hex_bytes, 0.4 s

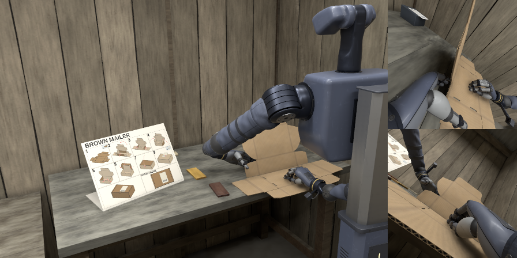R 416 715 1445, -45 54 71, -30 -84 45, 0, tips 15 54 120, 22 58 127, 4 55 127, -13 51 121, -28 49 110. L 255 659 1500, 70 40 -59, -58 -17 -80, 96, tips 15 12 123, 21 -106 124, 4 -107 126, -13 -107 121, -28 -104 102. Base. Camera 1522, -1 30 96, 100 4 0

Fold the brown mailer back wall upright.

800800800800800800FE98008008008008008008008008008008008008008008007AC7D574580080080008B7FF7998177FF86D8248018257FF7FF874801808856826800800800
